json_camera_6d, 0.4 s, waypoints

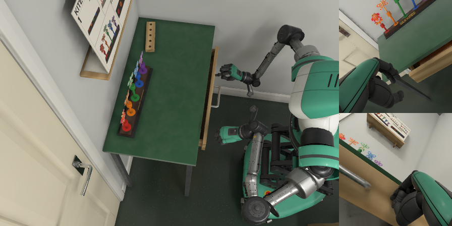R 271 -214 1887, -93 4 37, -35 -46 -82, 0, tips 21 44 81, 17 50 125, 6 44 74, -10 41 66, -23 38 59. L 252 116 1544, -5 42 91, 99 15 -1, 24, tips 15 -27 124, 24 -66 125, 6 -66 125, -10 -40 66, -21 -39 60. Base. Camera 2293, -2 -45 -89
{"right": {"position": [0.271, -0.214, 1.887], "rotation": [-0.138, 0.887, -0.441, -0.349, -0.460, -0.816], "gripper": 0.000, "thumb": [0.021, 0.044, 0.081], "index": [0.017, 0.050, 0.125], "middle": [0.006, 0.044, 0.074], "ring": [-0.010, 0.041, 0.066], "little": [-0.023, 0.038, 0.059]}, "left": {"position": [0.252, 0.116, 1.544], "rotation": [0.146, -0.893, 0.425, 0.988, 0.155, -0.015], "gripper": 0.024, "thumb": [0.015, -0.027, 0.124], "index": [0.024, -0.066, 0.125], "middle": [0.006, -0.066, 0.125], "ring": [-0.010, -0.040, 0.066], "little": [-0.021, -0.039, 0.060]}, "base": [0.000, 0.000, 0.000]}

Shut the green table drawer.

{"right": {"position": [0.255, -0.217, 1.889], "rotation": [-0.166, 0.885, -0.436, -0.335, -0.466, -0.819], "gripper": 0.000, "thumb": [0.021, 0.044, 0.081], "index": [0.016, 0.053, 0.126], "middle": [0.006, 0.043, 0.074], "ring": [-0.010, 0.040, 0.067], "little": [-0.023, 0.038, 0.059]}, "left": {"position": [0.252, 0.116, 1.544], "rotation": [0.157, -0.890, 0.428, 0.987, 0.160, -0.029], "gripper": 0.024, "thumb": [0.015, -0.027, 0.124], "index": [0.024, -0.066, 0.125], "middle": [0.006, -0.067, 0.126], "ring": [-0.010, -0.041, 0.066], "little": [-0.021, -0.039, 0.060]}, "base": [0.000, 0.000, 0.001]}
